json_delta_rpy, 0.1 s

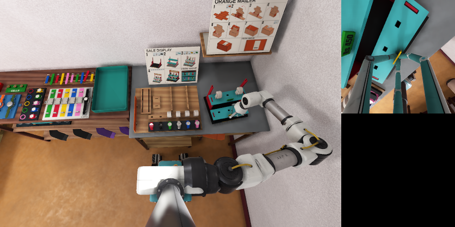R 431 -470 66, 5 1 -100, -98 -20 -5, 2, tips 0 -9 199, 6 3 199, -5 3 199. Base. Camera 33 -13 1155, 36 0 -93, -2 -100 -1

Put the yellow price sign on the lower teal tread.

{"arm": {"index": {"index_x": 1.0, "index_y": 0.1, "index_z": -1.0}, "middle": {"middle_x": -1.1, "middle_y": 0.1, "middle_z": -0.9}}}
